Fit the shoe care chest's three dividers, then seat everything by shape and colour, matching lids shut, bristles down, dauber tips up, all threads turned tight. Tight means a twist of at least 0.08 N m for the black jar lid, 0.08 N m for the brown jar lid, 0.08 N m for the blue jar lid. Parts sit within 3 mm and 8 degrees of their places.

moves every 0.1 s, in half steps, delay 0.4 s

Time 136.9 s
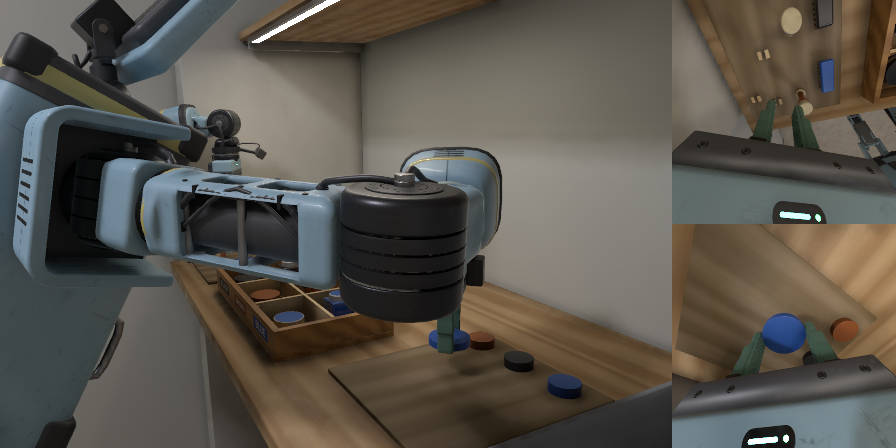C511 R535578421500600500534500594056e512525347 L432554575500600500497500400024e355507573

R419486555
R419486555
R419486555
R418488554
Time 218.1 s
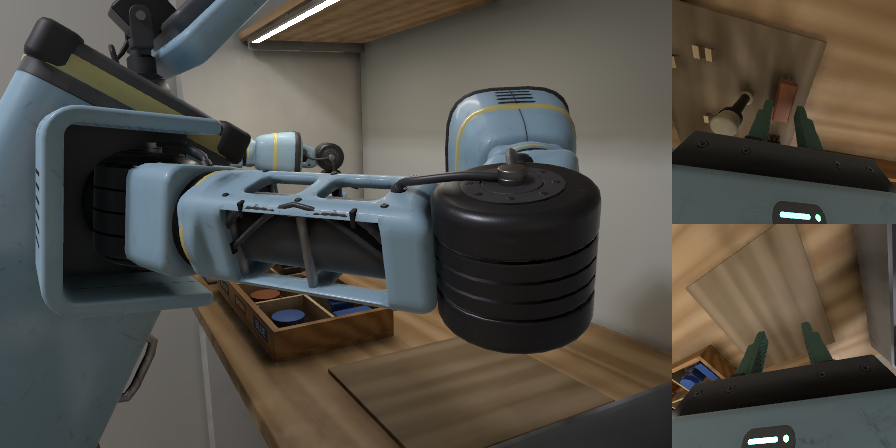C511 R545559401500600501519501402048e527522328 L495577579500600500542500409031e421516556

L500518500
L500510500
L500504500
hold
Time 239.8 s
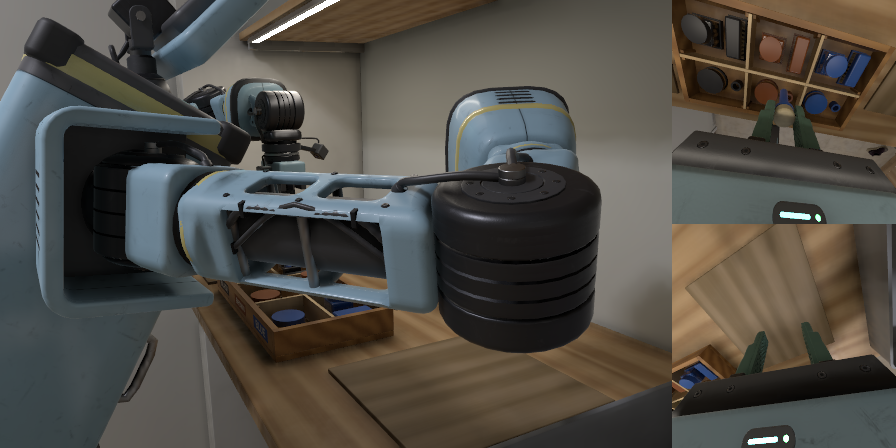C511 R545559401500600500519500402048e527522329 L477550481500600500542500409025e431493546

L517522418
L512536437
L507536463
L502528484e511506485
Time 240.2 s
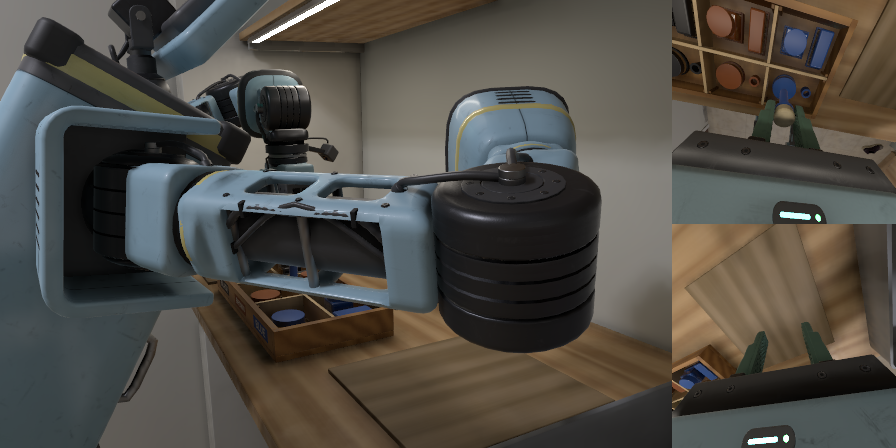C511 R545559401500600500519500402048e527522329 L481549459500600500542500409025e448489531

L500518496
L502510499
hold
L500500500
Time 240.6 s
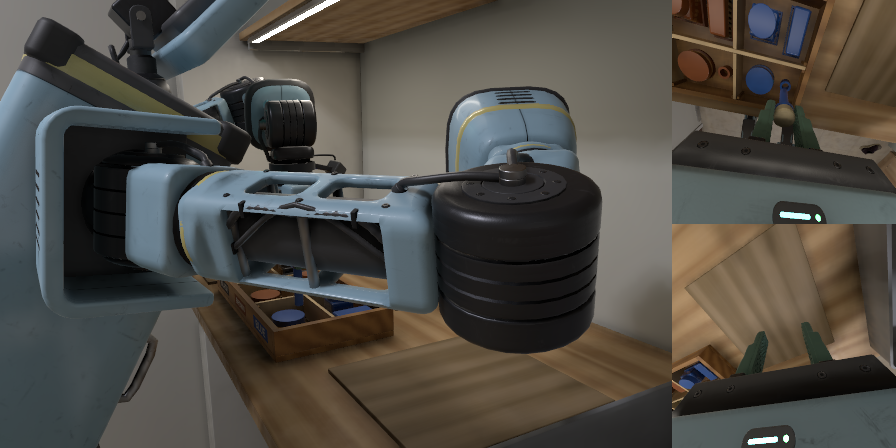C511 R545559401500600500519500402048e527522329 L484556447500600500542500409025e457492519

hold
hold
hold
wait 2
L500512500
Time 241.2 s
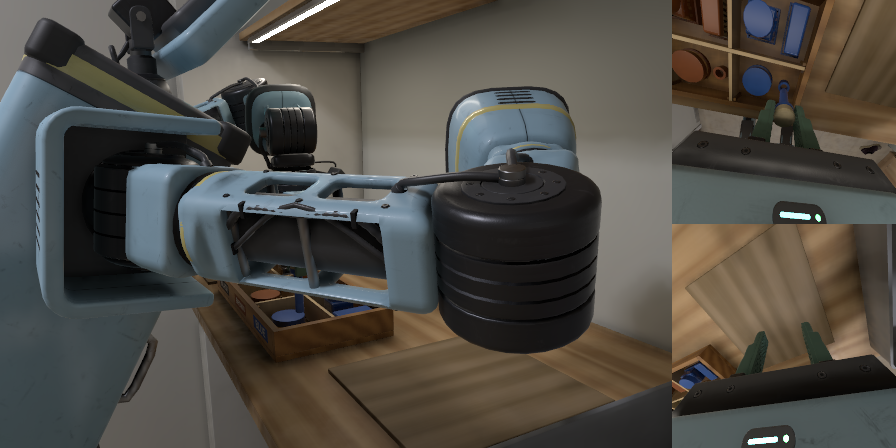C511 R545559401500600500519500402048e527522329 L484558446500600499542499409025e458492518

L499526498
L497532499
L498532501
L500522500
L500512500
hold
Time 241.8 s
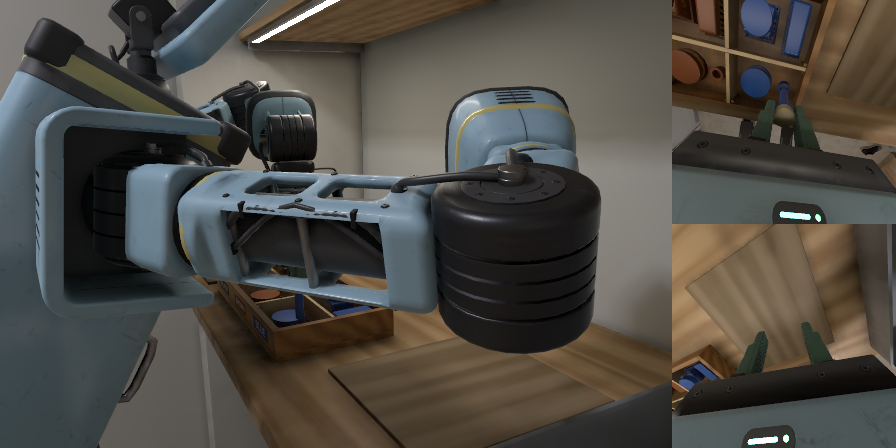C511 R545559401500600500519500402048e527522329 L484562446500600499542499409025e458493518

L500502500
hold
hold
L500510500
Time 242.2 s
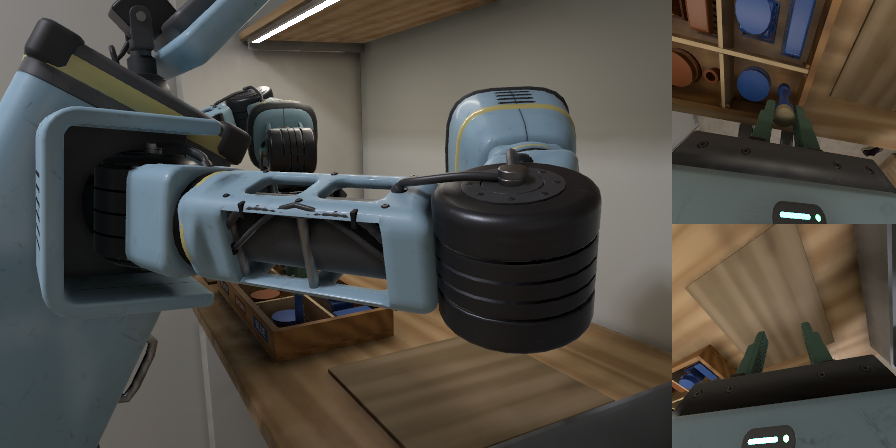C511 R545559401500600500519500402048e527522329 L484566446500600499542499409025e459496518

L500522500
L500522500
L500514500
hold
hold
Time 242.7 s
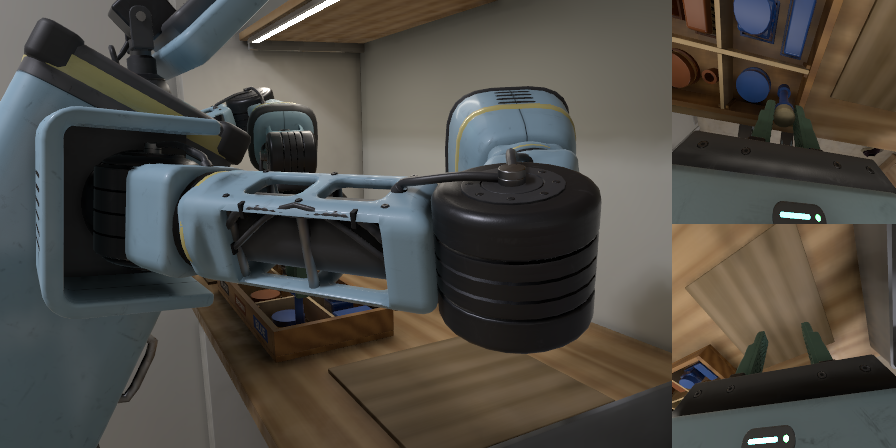C511 R545559401500600500519500402048e527522329 L484567446500600499542499409025e459496518

hold
L500500500500500500510
hold
hold
hold
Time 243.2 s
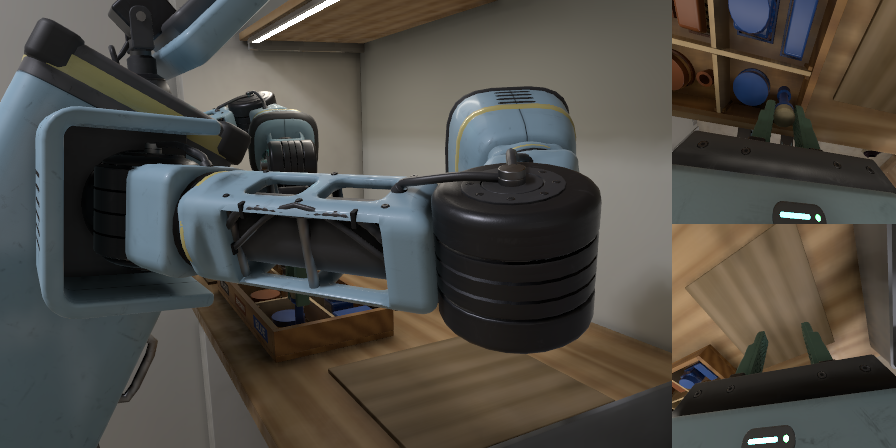C511 R545559401500600500519500402048e527522329 L484570446500600499542499409025e460498518

hold
hold
hold
hold
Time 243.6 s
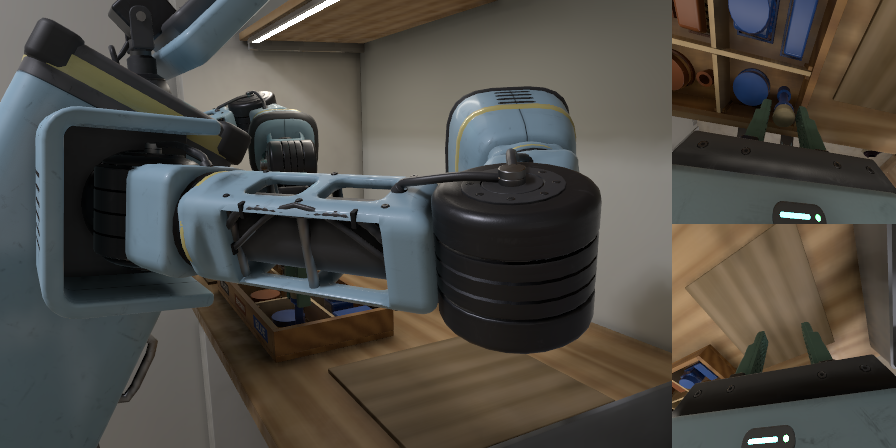C511 R545559401500600500519500402048e527522329 L484570446500600499542499409035e460498518

L500484500
L500466500
L501440502
L498420507
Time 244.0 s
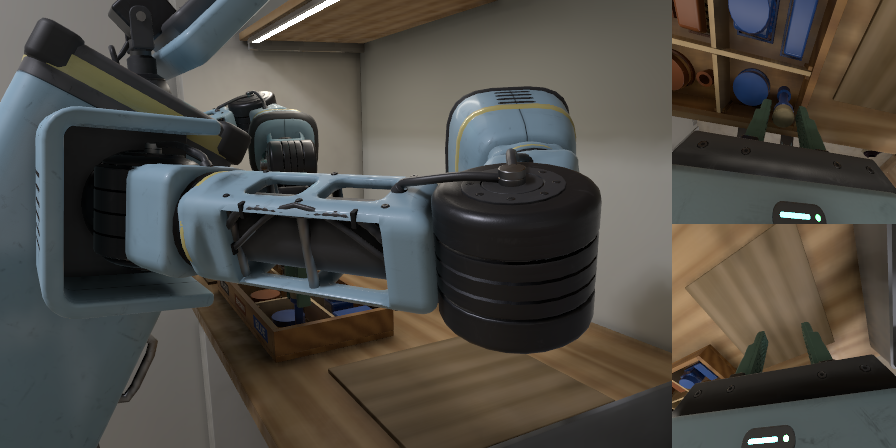C511 R545559401500600500519500402048e527522329 L484570446500600499542499409035e460498518

L488422524
L479438545
L469464568
L461488582e439494573
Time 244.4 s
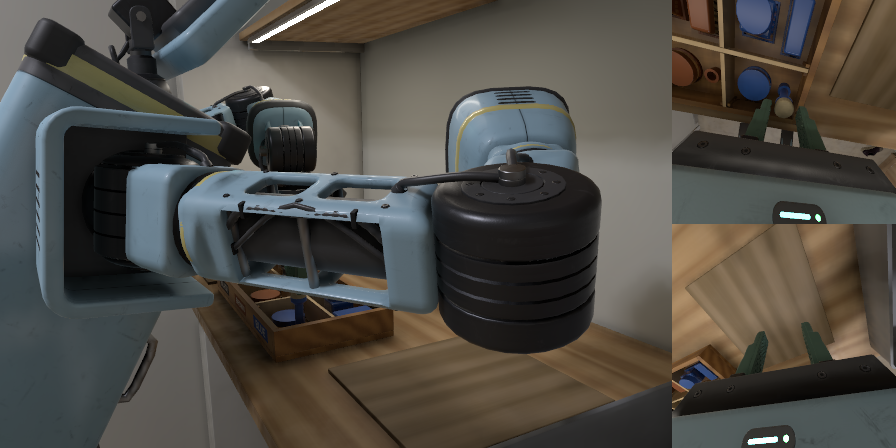C511 R545559401500600500519500402048e527522329 L484563446500600499542499409035e459495519

L456500590
L457504592
L457508592
L455508593
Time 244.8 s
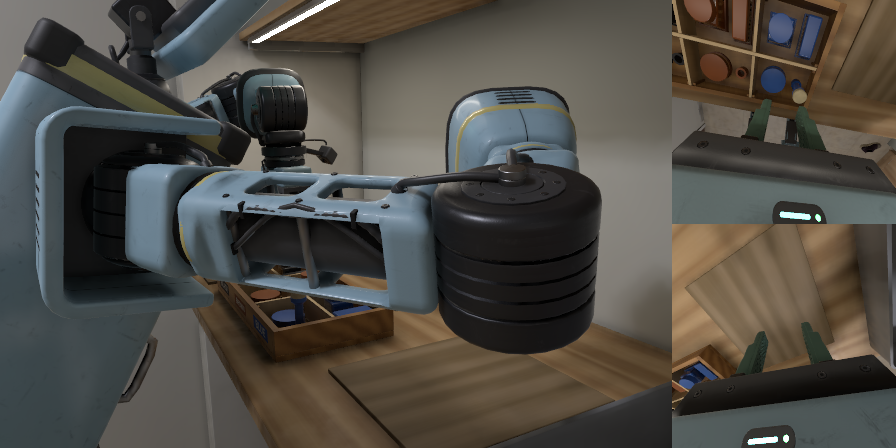C511 R545559401500600500519500402048e527522329 L480550453501600499542499409035e450489527

L455508593
L457506592e400522552
L457506592e393524546
L455506593e391532539
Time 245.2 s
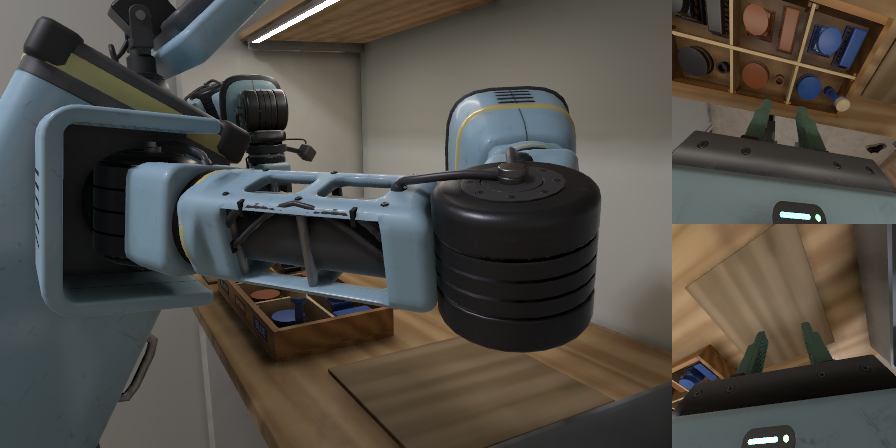C511 R545559401500600500519500402048e527522329 L470550476501600499542499409035e433491544

L457508592e391532530
L457508592
L457506592
L457506592
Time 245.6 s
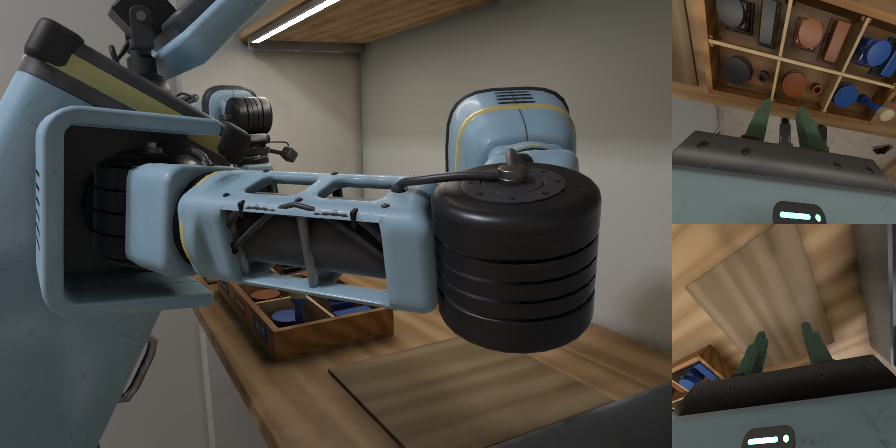C511 R545559401500600500519500402048e527522329 L460551496501600499542499409035e411497557

L457506592
L457506592
L457506594
L457508594
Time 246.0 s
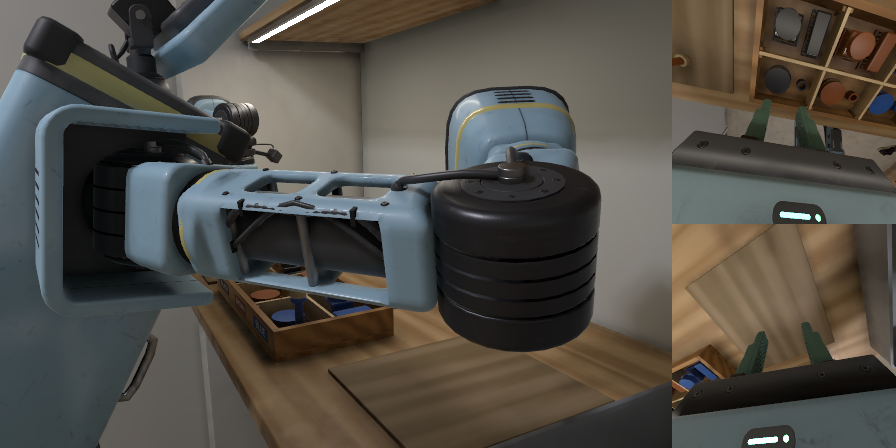C511 R545559401500600500519500402048e527522329 L450553517501600499542499409035e387505561

L457508592
L458508591
L463518581
L467528569
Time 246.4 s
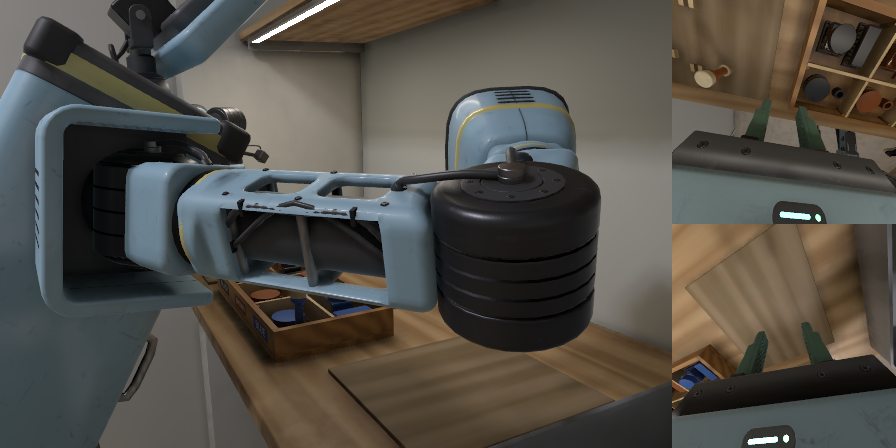C511 R545559401500600500519500402048e527522329 L440554537501600499542499409035e367513559

L478528547
L489522526
L497514510
L500506504
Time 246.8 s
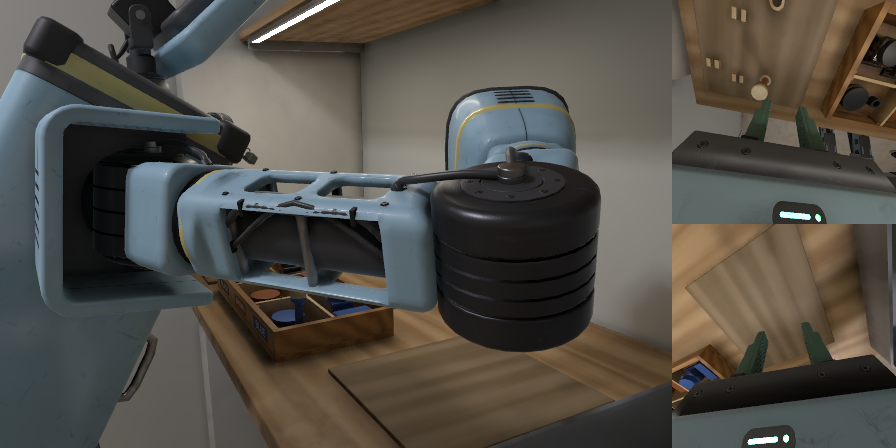C511 R545559401500600500519500402048e527522329 L431557557501600499542499409035e355517555

hold
hold
hold
hold
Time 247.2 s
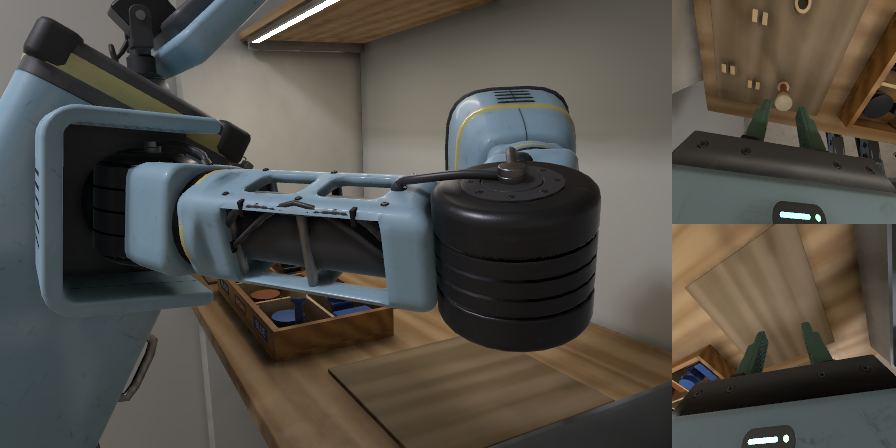C511 R545559401500600500519500402048e527522329 L427562564501600499542499409035e352519554

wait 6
L500516500500500500504
L500530500
L500538500
L500538500
L499528498
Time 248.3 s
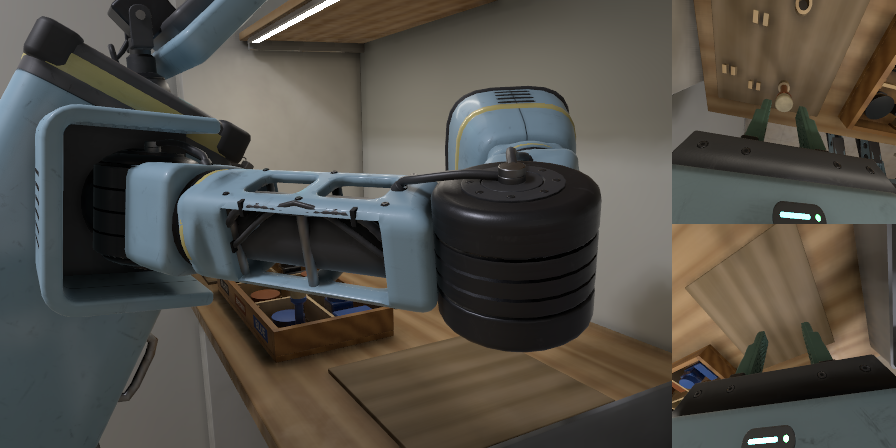C511 R545559402500600500519500402048e527522329 L427562564501600500542499409035e351519554

L499514498
hold
hold
hold
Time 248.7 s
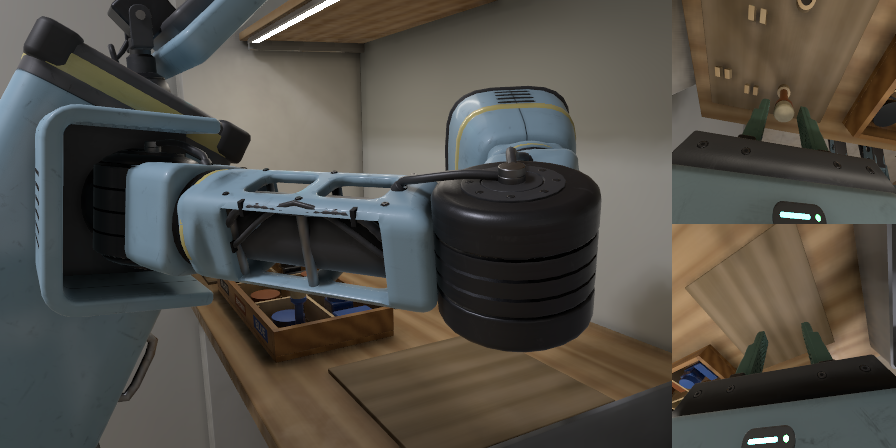C511 R545559402500600500519500402048e527522329 L427570564500600500542500409039e351519553

L501500502500500500480
hold
L500500500
hold
hold
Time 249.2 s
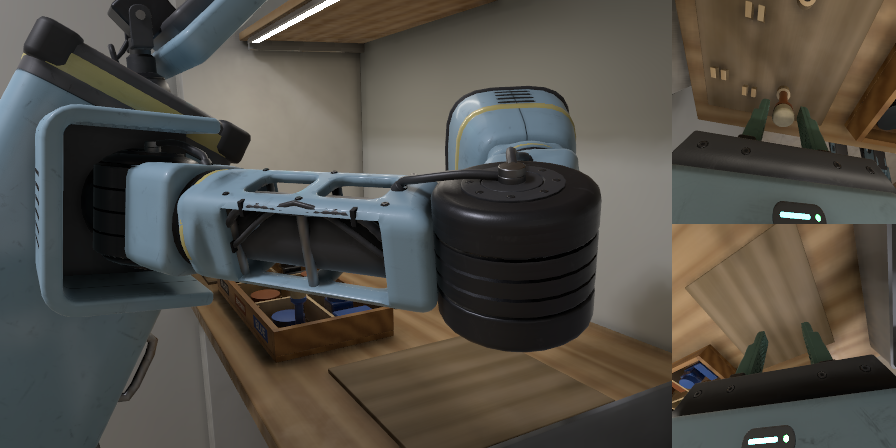C511 R545559401500600500519500402048e527522329 L427571564501600500542500409039e351520553

hold
L500486500
L501466497
L505444491
L509430479
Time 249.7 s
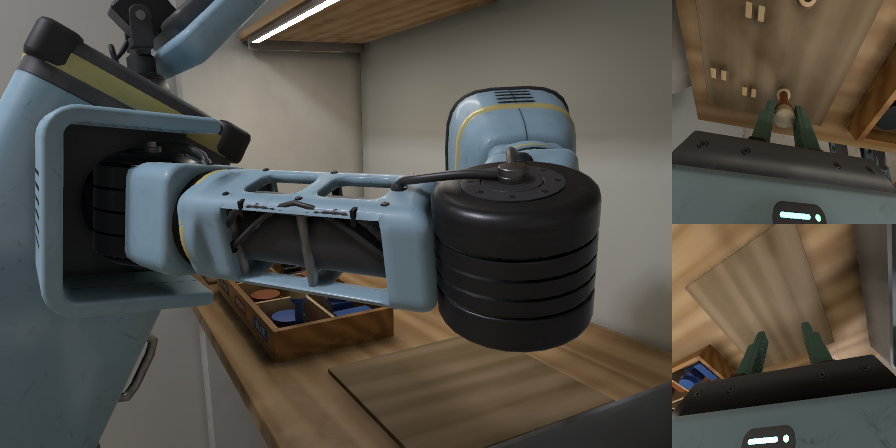C511 R545559401500600500519500402048e527522329 L427571564501600500542499409025e351520553

L520436458
L531454436
L540474420
L543486412
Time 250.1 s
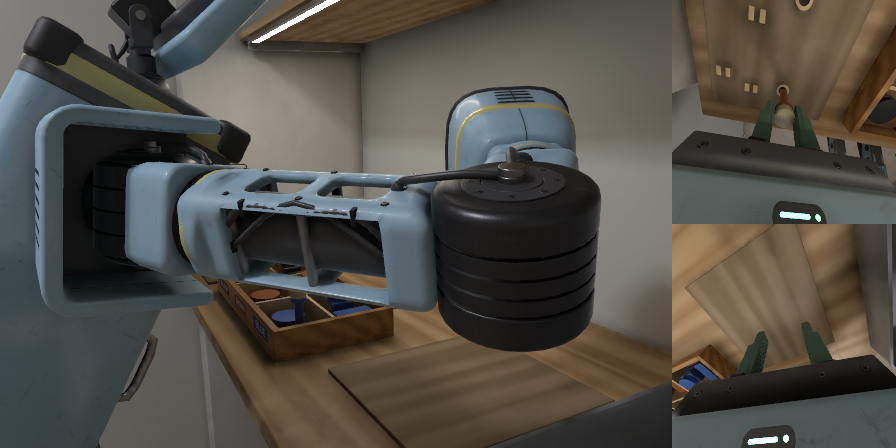C511 R545559402500600500519500402048e527522329 L428565563501600500542499409025e351519554

L543492408
L545494407e571476517
L545496407e581474515
L543494408e588472511
